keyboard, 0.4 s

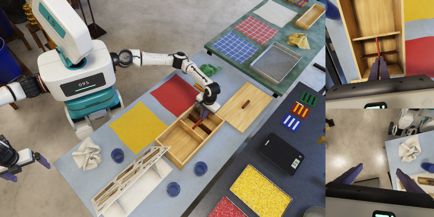R -544 967 276, 0 100 0, 91 0 42, 128. L 274 1081 643, 1 100 0, -71 1 71, 5. Base. Camera 1211, 3 84 54, 100 -4 0

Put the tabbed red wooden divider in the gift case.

L> f9 x5
